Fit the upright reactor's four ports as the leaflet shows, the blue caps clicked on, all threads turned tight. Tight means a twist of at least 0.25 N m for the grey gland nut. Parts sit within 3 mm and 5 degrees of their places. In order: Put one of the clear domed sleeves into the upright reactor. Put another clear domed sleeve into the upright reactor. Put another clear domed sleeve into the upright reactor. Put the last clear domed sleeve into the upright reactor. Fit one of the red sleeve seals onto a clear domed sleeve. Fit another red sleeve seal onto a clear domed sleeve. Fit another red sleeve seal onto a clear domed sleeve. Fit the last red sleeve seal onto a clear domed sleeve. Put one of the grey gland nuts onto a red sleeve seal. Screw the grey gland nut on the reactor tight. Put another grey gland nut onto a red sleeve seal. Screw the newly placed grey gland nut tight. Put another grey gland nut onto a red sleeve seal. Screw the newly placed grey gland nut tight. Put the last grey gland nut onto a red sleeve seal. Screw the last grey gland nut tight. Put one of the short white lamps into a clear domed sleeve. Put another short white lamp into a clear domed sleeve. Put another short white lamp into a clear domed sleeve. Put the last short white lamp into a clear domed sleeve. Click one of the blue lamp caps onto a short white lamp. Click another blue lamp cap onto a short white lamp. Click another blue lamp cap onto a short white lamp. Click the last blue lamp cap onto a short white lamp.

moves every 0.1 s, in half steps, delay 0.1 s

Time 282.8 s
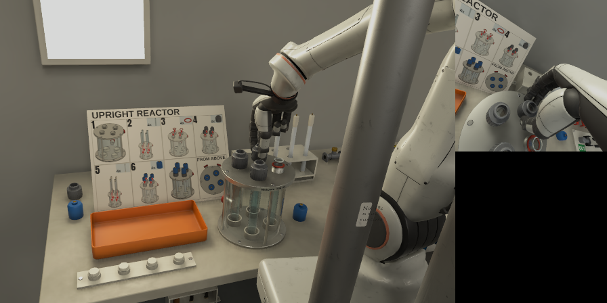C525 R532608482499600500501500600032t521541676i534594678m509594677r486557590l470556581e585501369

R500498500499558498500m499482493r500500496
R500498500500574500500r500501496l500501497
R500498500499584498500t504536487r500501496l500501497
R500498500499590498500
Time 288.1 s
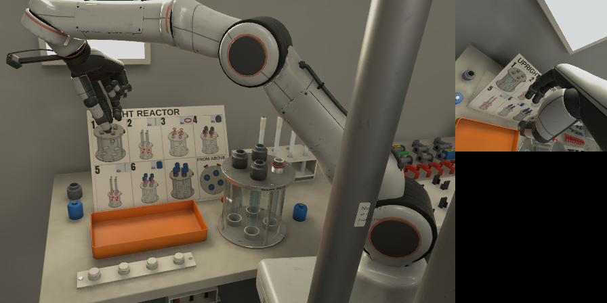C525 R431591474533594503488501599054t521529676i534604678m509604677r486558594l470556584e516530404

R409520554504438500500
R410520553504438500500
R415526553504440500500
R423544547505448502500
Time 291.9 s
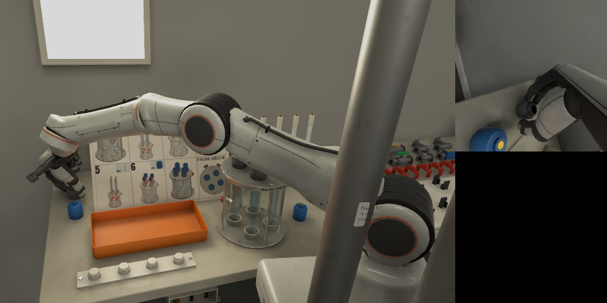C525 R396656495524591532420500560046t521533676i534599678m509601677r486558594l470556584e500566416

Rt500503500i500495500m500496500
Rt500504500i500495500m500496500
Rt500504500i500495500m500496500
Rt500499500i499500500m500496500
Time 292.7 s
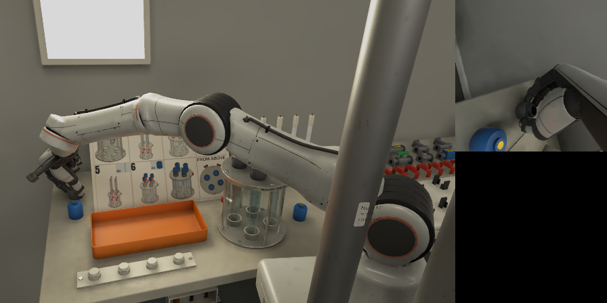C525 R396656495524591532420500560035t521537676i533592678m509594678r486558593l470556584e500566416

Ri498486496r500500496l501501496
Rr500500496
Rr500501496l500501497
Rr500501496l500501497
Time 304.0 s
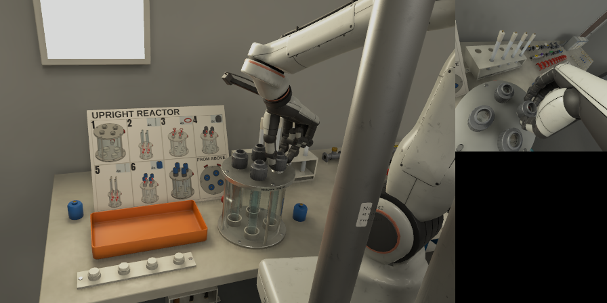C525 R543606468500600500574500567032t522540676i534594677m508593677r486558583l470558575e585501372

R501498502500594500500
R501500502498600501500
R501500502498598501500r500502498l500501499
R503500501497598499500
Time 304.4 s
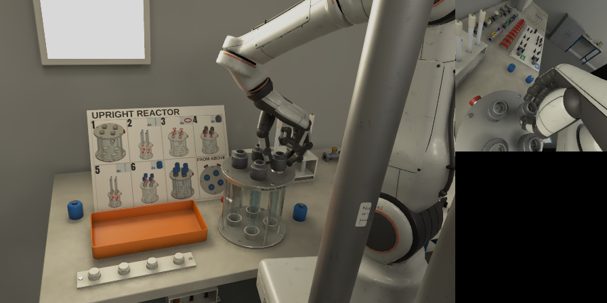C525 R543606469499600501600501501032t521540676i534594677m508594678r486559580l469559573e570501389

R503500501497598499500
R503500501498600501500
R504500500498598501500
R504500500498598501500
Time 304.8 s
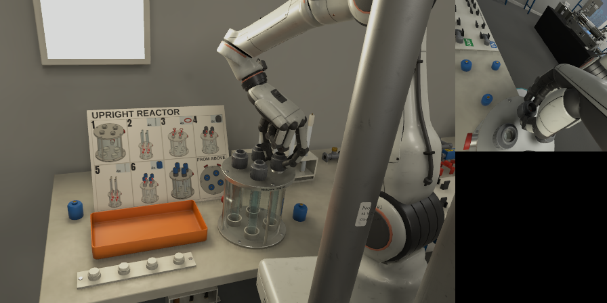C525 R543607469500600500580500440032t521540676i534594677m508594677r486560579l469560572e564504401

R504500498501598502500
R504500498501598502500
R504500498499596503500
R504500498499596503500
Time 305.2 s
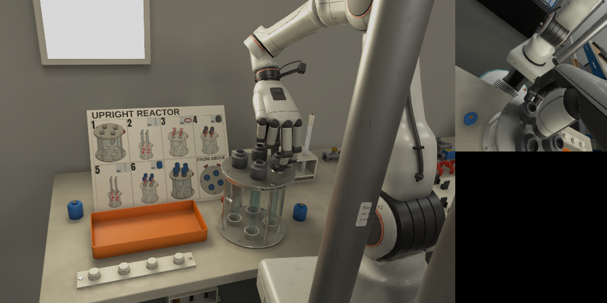C525 R543607469501600500509500400032t521540676i534594677m508594677r486560579l469560572e567507411

R504500498501564502500
R502500499501526502500
hold
hold
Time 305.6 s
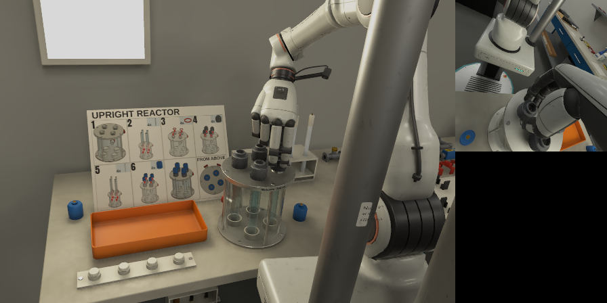C525 R543607469501600499480500402032t521540676i534594677m508594677r486560579l469560572e570506410

R501500497501500502500t502518495i498491498m500491497
R501500497501502502500t500503500i500499500m500498500
R502500499500504500500t500499500i500501500m500501500
R502500499500504500500t500499500i500502500m500502500
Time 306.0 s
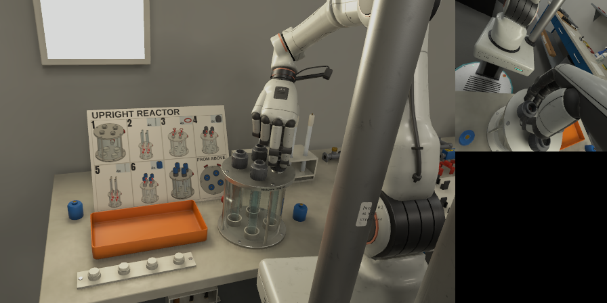C525 R543606469500600500479500402034t521539677i534594678m508594678r486560579l469560572e570506410

R502500499500504500500t500499500i500502500m500502500
R502498499500500500500t500498500i500502500m500502500
R503486496500486500500t501495500i500504500m500504500r500499502l501498503
R503476496500466500500m501504500r500499505l500498504
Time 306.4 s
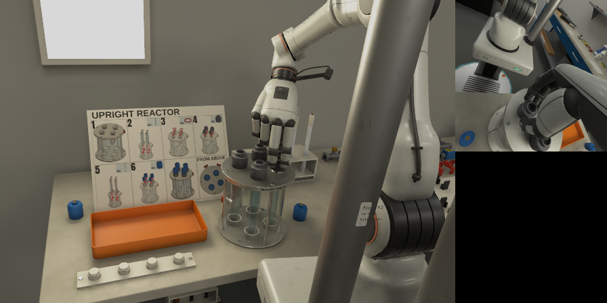C525 R543606469500600499481499402041t521536677i534598678m508598678r486560580l469559573e570506410

R503482496502436499500m501502500r500496507l501497508
R501494497500408500500t500499500r500498509l500499505
R499500498499396498500r500500506l500500504
R499500498501394497500r500501505l500500502
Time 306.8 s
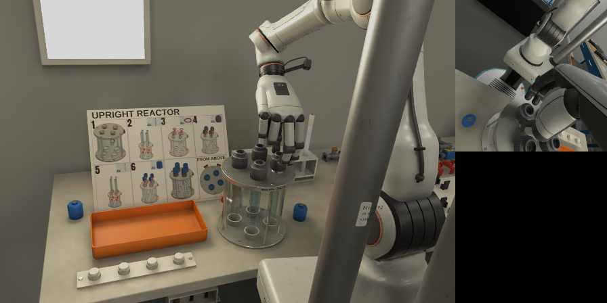C525 R544603469499600500543501410046t521533677i534600678m509600678r486557590l469557580e566506408

R499498498501396497500r500500503l501500502
R501498497499396498500r500500503l501500502
R501498497499394498500r500500502l501500502
R501498497501394497500l500499502
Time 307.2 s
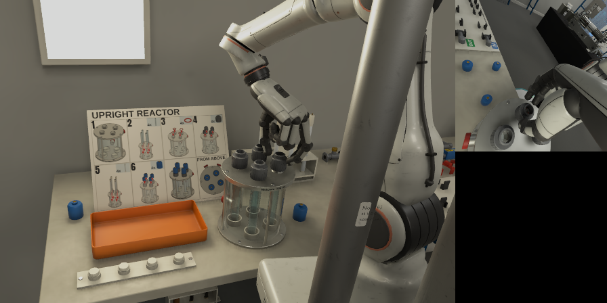C525 R544604469499600499591501458046t521533677i534600678m509600678r486557593l469557582e565503400

R501498497502394499500
R501498497502396499500l500499501
R502496499502396499500
R504498498502394499500
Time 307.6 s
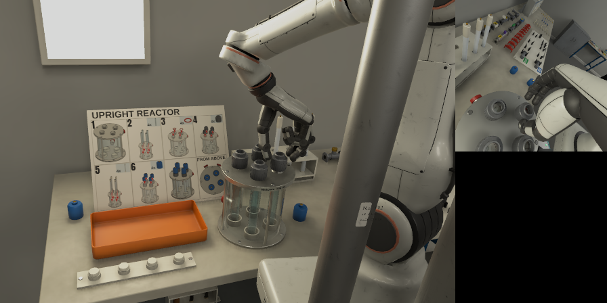C525 R544604469500600499593501537046t521533677i534600678m509600678r486557594l469556584e576500383

R503498496503396501500
R503500496503402501500
R501508497503424501500
R502518499504452503500t500503500i499499500m500498500
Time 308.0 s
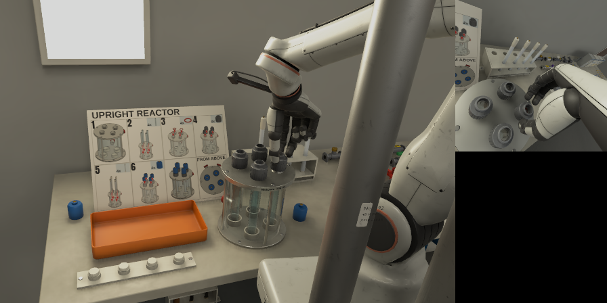C525 R544604468501600499542501591046t521533677i534600678m509600678r486557594l469555584e592503362

R500516500502476504500t500505500i499496500m500495500
R502506499t500505500m500495500
R502500499503502501500t500505500i500496500m500495500
R502500499502506499500t500504500i500496500m500495500
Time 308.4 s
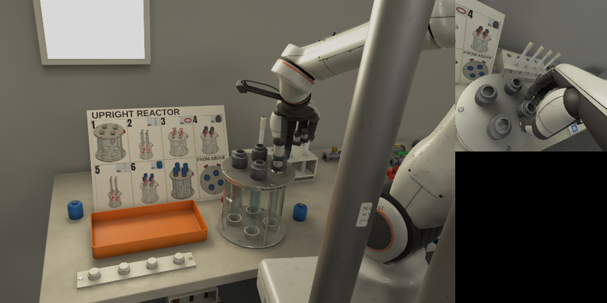C525 R544607468500600500527500596038t522537677i533597678m509595678r486557594l469555584e594505356

R500500500500510500500t500500499i500501500m500499500
R500500500500518500500t501510497i499496499m500495498r499500498l501500499
R500500500498548501500t502522494i499491498m500490496r499500496l501501496
R501500502498580501500t503530491i498485496m499485494r500500496
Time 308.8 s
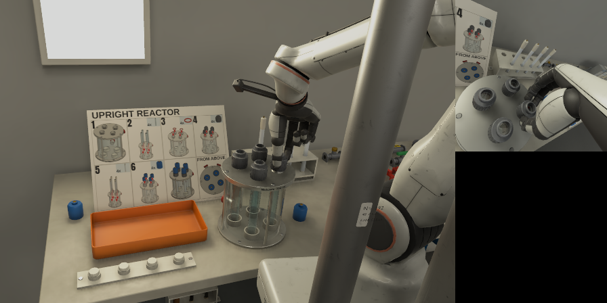C525 R544607468499600500546500589034t522540676i533596678m509594678r486557592l470556583e592503362

R499500503499594498500r500500496l501501496
R499500503499596498500t503530491i498486496r500500496l501501497
R501500502497596499500r500500496l501501497
R502500504497598499500r500501496l500501497
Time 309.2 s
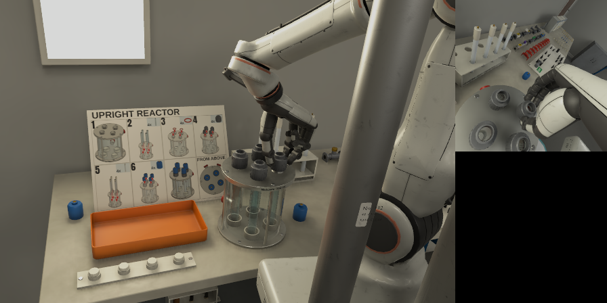C525 R543607468499600501593500536032t521540676i533594678m508592678r486557587l470557578e577500381

R502500504497600499500i498486496r500501496l500501497
R504500503498596501500
R504502503498596501500r500501496l500501497
R504502503498598501500
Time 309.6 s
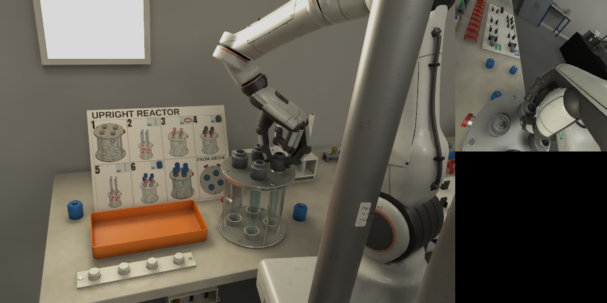C525 R543607469500600501593501463032t520540676i533594677m508592678r486558583l469558575e566503398

R505502502498598501500
R505502502498598501500r499502498l500501499
R505502502498596501500
R507502501499598503500
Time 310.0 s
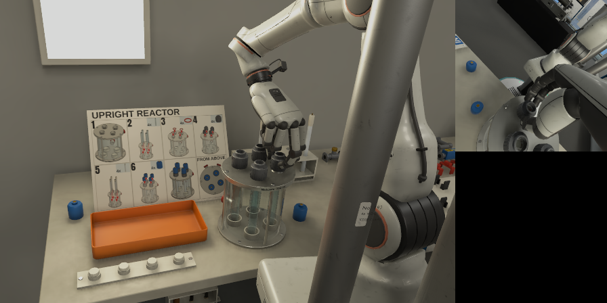C525 R543607469501600500543500409032t520540676i533594677m508593678r486560580l469560573e564506409

R507502501499598503500
R506502499499592503500
R506500499501558502500
R506500499502522504500t506530490r500501499
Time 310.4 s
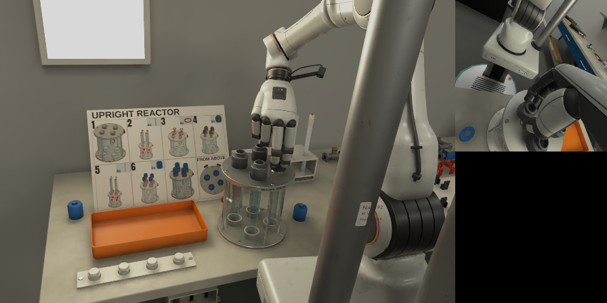C525 R543607469501600499484499401032t520540676i533594677m508593678r486560580l469560572e569506411

hold
hold
R505500497500500500500t504524493i499488497m500488496
R505500497500502500500t501509498i499495499m500495499
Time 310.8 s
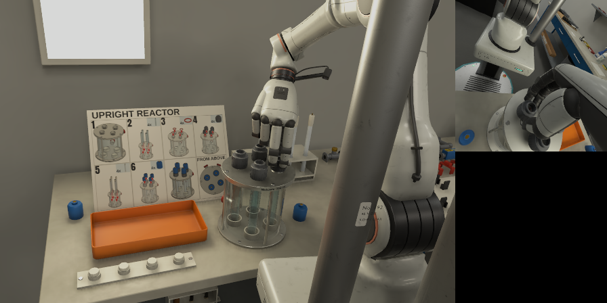C525 R543607469500600500480500402032t521540676i533594678m508593678r486561579l469560572e570506410

R506500499500504500500t500499500i500501500m500501500
Rt500499500m500501500
R504502500501502502500t501499500i500502500m500502500
R504500498t501498500i500502500m500502500
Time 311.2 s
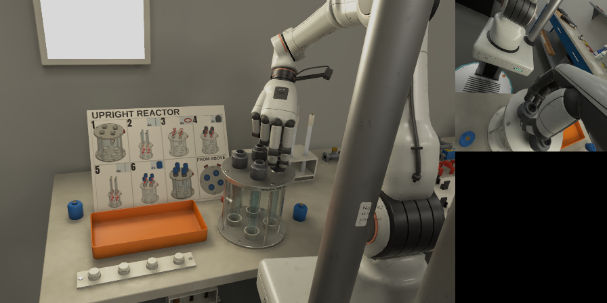C525 R543607469500600499477499403037t520538676i534596678m508595678r486561579l469560572e570506410

R504486498500486500500t501495500i500505500m500505500r500499501l500499501
R503476496500466500500t501495500i500504500m501505499r500498506l501497504
R501482497502434499500t501497500i500501500r500498505l502495506
R499494498502406499500m501501500r500498509l501498505
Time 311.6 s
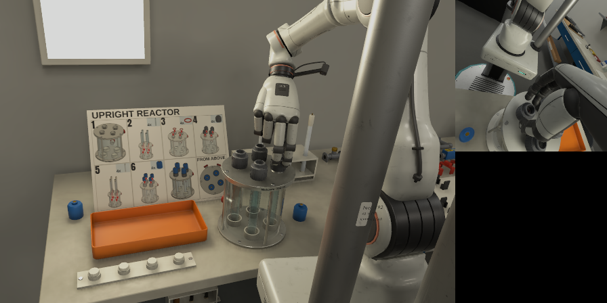C525 R544604469500600500504500400046t521533676i534600678m509600677r486559584l469557576e569506409

R497500499499396498500i500499500
R499498498499396498500r500500505l500500502
R499498498499394498500r500500503l500500502
R501498497499394498500r500500503l501500502
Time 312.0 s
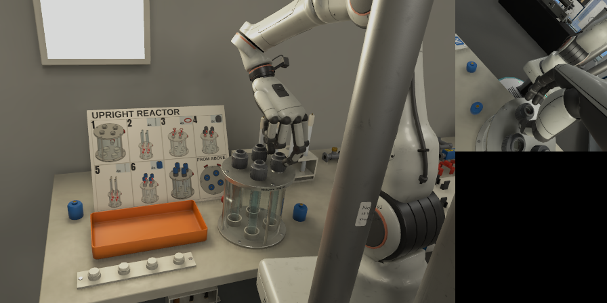C525 R543604469499600500574501433046t521533676i533599678m509600678r486558591l469556580e565504403

R501498497501394497500i500501500r500500503l501500502
R501498497502394499500r500500502l501500502
R501498497502394499500l500500503
R502496499502394499500
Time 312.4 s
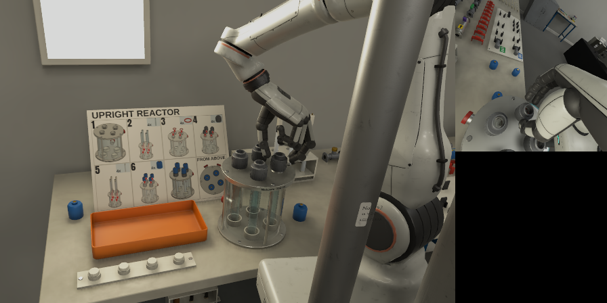C525 R544604469499600500600501497046t521533676i534600678m509600678r486558593l470556582e569501392

R501496497500394500500
R501498497500396500500
R501498497503396501500
R503500496503402501500l501499501
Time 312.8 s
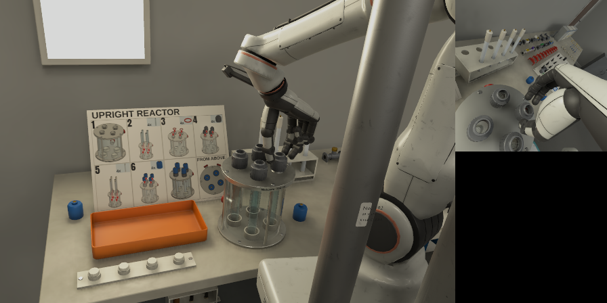C525 R544604469500600499563501577046t521533676i534600678m509600678r486558594l469556584e589502367

R504508498503424501500
R502518499503450501500t500501500i500499500m500498500
R500516500503476501500t500504500i500496500m500495500
Rm500495500
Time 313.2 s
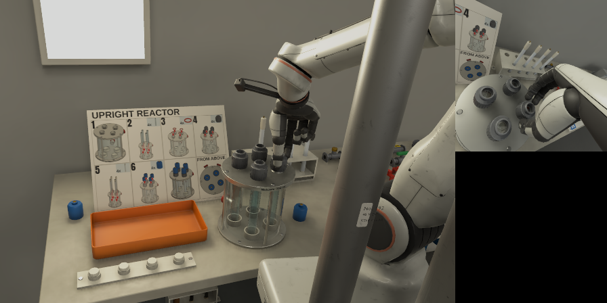C525 R544607468501600499527500596043t521534676i534599678m509598678r486558594l470555585e594505357

R502500499501502502500t500503500i500496500m500495500
R502498499501506502500t500503500i500496500m500495500
R500500500501510502500i500501500m500499500
R500500500500518500500t500503500
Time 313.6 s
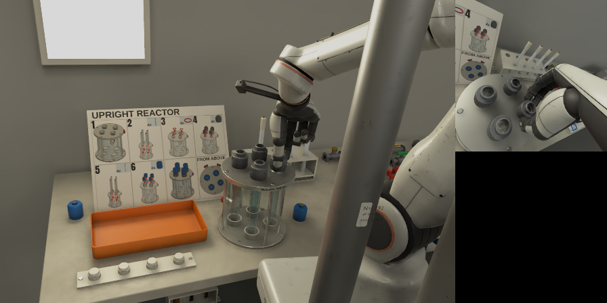C525 R544607469500600500531500595037t521537676i534596678m509594678r486558594l470555585e594505357

R500500500500548500500t501508498i499495499m500494498r500500499l500501498
R500500500500580500500t502519495i499489498m499488496r500500496l501500496
R499500503499594498500t504529491i498484496m499483494l501501496
R497500504497598499500m499485494r500500496l501501496
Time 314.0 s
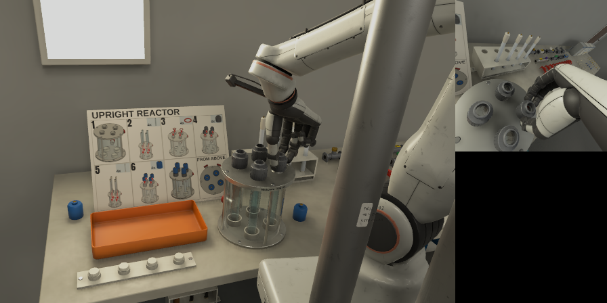C525 R544607468499600501575500566033t520539676i534594678m509592678r486557590l470556582e586501371

R497500504497596499500t505530491i498486496m500485494r500500496l501501496
R500500504497598499500r500500496
R500500504498596501500r500501496l500501497
R500502504498598501500r499501496l500501497
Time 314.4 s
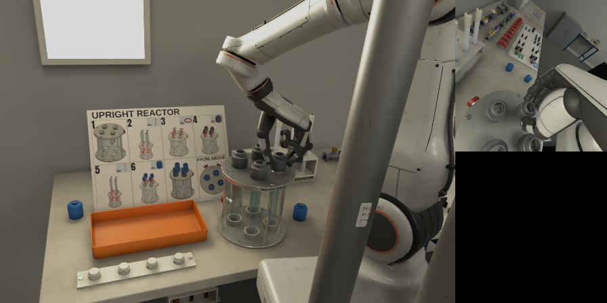C525 R543607468500600501600500508032t520539676i534594677m509592678r486557586l470557578e573500386

R503502505498598501500
R503502505498596501500r499501496l500501497
R504502504498598501500
R504502504498598501500
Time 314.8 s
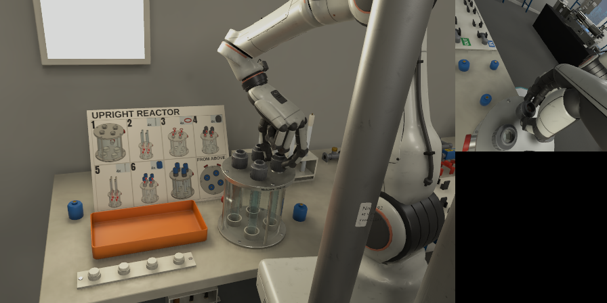C525 R543607468500600500572500431032t519539676i534594677m509592678r486559581l469558574e564505405

R506502504498596501500t506530491r500502498l500501499
R508502503501596502500
R508502503501598502500
R510502502501594502500
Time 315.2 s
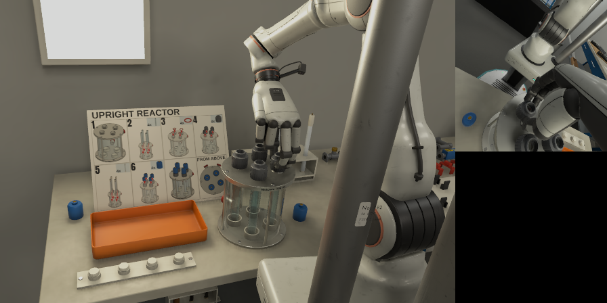C525 R543607469501600500507500400032t519539676i534594677m509592678r486560580l469559573e567506411

R510502502499562503500
R509502500502522504500t508530490i498486496r500501499
hold
hold
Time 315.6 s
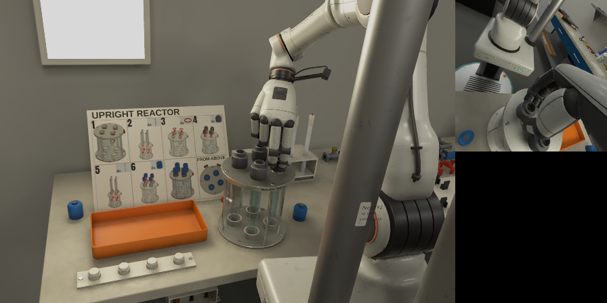C525 R543607469500600500479500402032t520539676i534594677m509592678r486561579l469560573e570506410

R509500500500500500500t506524493i498488497m499488496
R509500500500502500500t502509498i499495499m500495499
Rt500499500i500501500m501500500
R508502498500502500500t500499500i500501500m501501500
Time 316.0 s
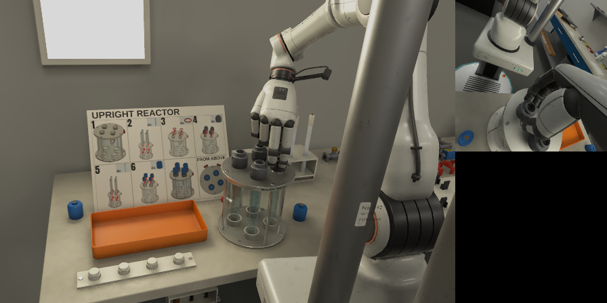C525 R543607469500600499478499402034t519539676i533594678m509593678r486561579l469560573e570506410

R507502501502504499500t500499500i500502500m500502500
R507498501t501499500i500502500m500502499
R506486499501486502500t501496500i500504500m500503499
R504478498501464502500
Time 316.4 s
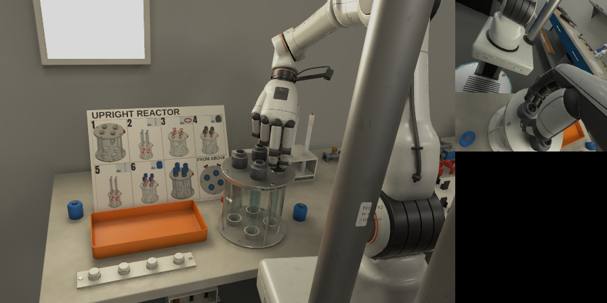C525 R544606469500600500481500402040t519536676i534597678m509597678r486561579l469560573e570506410

R501482497500434500500t500498500i500501500
R498494496499408498500m500501500r500499501l500499501
R497500499499396498500t501500500m500502500r500498506l501497504
R499500498499394498500i500501500r500498505l502496506
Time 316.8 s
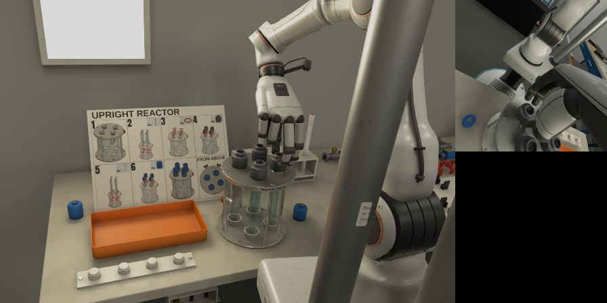C525 R544604469499600500542500409044t520534676i534599678m509599678r486560581l469558574e566506408

R501498497501392497500r500498509l501498507
R501498497501394497500r500499506
R499498498499394498500r499500505l500500503
R499498498500394500500r500500503l501500502
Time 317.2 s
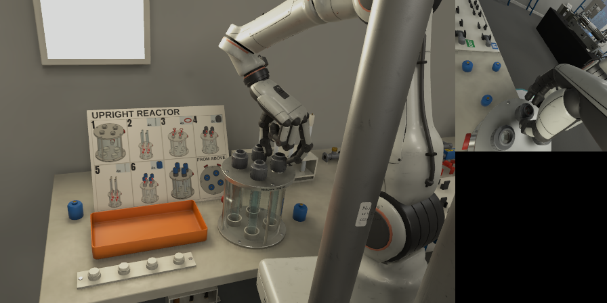C525 R543604469499600500595500468045t520534676i534600678m509600678r486558590l469556581e567502396

R501496497502396499500r500500503l501500502
R503496496502394499500l501500503
R501498497502394499500r500499502
R501498497500396500500
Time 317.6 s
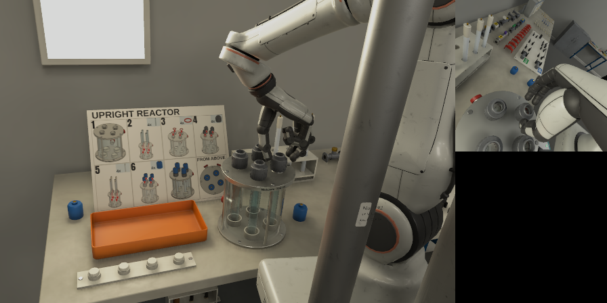C525 R544604469500600499589500546045t520534676i534600678m509600678r486558593l470556584e580500378

R504498498500396500500
R504500498503402501500
R503510496504424503500
R501518497504452503500t501501500i500499500m500498500
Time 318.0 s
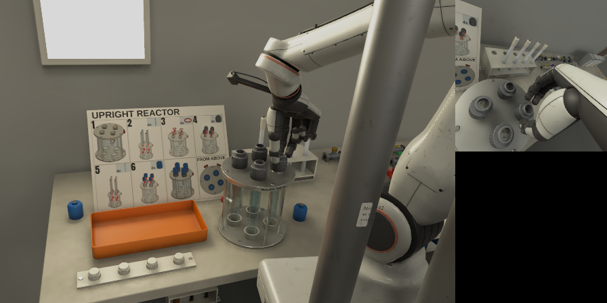C525 R544605468501600499537501593045t520534676i534600678m509600678r486557594l470556585e594504359

R500516500503476501500t501503500i500496500m500496500
R502506499501494502500m500496500
R502500499501502502500t500503500i500496500m500496500
R502498499501504502500t500503500i500496500m500496500
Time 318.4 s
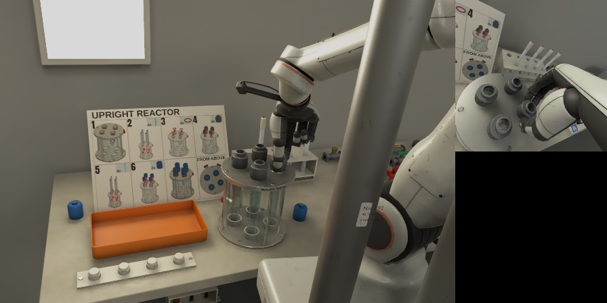C525 R544607468500600500528500596039t521536676i534596678m509596678r486557594l470556585e594505356

R500500500500510500500t500502501i500501500m499500500
R500500500500520500500t500498501i500499500m499500500
R500500500500548500500t501509498i499495499m500495498r500500498l500500498
R501500502500578500500t502520494i499488497m500489496r500500496l500500496
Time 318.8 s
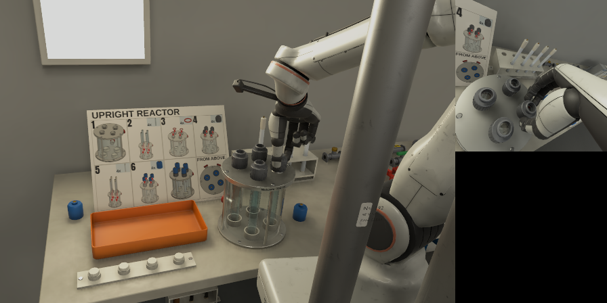C525 R544607468499600500540500592038t521537677i534596678m509596678r486557594l470556585e594504358

R499502503499594498500t503529491i498484496m500486495r500500496l501500496
R499500503497596499500r500500496l501501496
R499500503497600499500t504529491i497485496m499487496r500500496l501501496
R501500502497598499500r500500496
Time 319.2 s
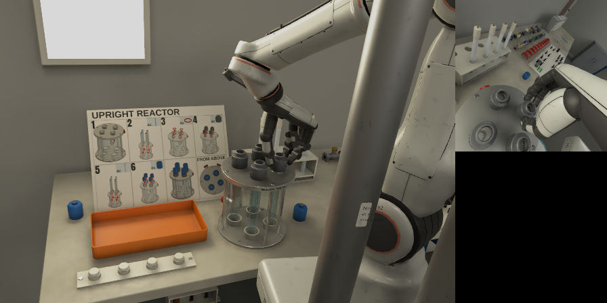C525 R543607468499600501594500535032t520539676i534593678m509592677r486557588l470557579e577500381

R501502502497596499500r500501496l500501497
R502502504498596501500i498485496r500501496l500501497
R504502503498596501500
R504502503498598501500r499501497l500501497
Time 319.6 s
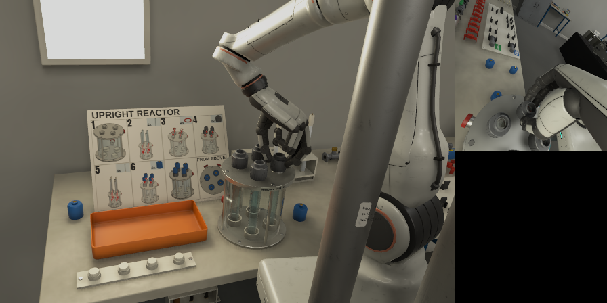C525 R543607469500600501593500462032t520539676i534593678m508592677r486558583l470558575e565503398

R504502503498598501500
R504502503499598503500r499502498l500501498
R505502502499596503500
R505502502499596503500
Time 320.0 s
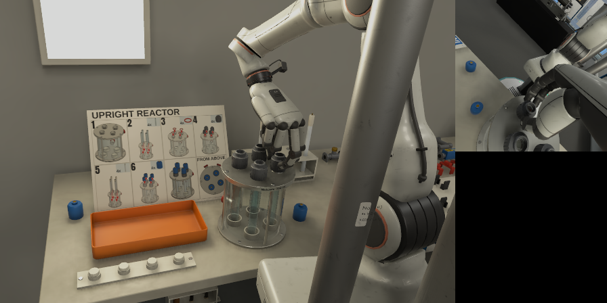C525 R543607469501600500550500414032t520539676i534593678m508592677r486559581l469559573e564506407

R507502501499596503500r500502499
R507502501501592502500
R507502501502562504500
hold
